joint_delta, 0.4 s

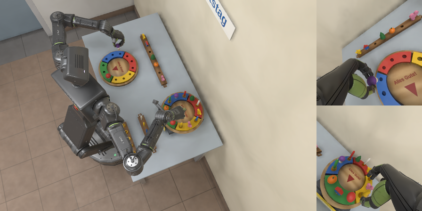R joints 59 111 -64 132 69 -49 44, 351 -431 234, 5 -1 -100, 99 -15 5, 60, tips 15 9 125, 24 84 126, 6 84 125, -10 40 66, -21 39 60. L joints 77 65 -83 118 68 -72 44, 429 247 154, -25 5 -97, -94 21 25, 23, tips 15 -27 124, 24 -65 125, 6 -65 125, -10 -43 56, -22 -42 51. Torso joints 453. Base. Camera -72 -722 1712, 24 26 -93, 74 -67 1

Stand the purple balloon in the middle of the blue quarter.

R500499500500499499500501t500500500i500500500m500501500r500500499l500500500 L440588482562455560503485t500494499i500503500m500502500r500500500l501501501
